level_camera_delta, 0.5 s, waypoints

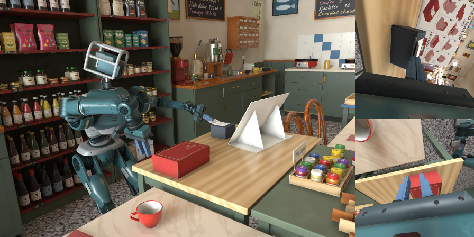R -145 393 1033, 21 95 23, -76 1 66, 24. L 199 453 1721, 70 34 -63, 25 -94 -23, 0. Base. Camera 544, -1 24 97, 100 4 0

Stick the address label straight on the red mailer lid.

R500500501 L494486506500500500501 B500500500
